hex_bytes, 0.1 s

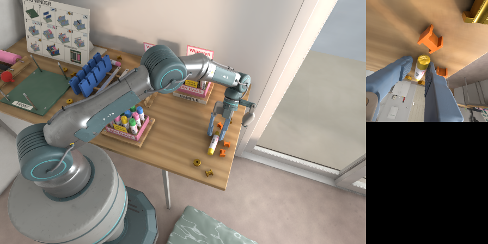R 177 806 517, -23 80 -55, 93 0 -38, 34. Base. Camera 827, 2 80 59, 100 -2 0

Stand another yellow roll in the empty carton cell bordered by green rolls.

800800800800800800CA7800800800
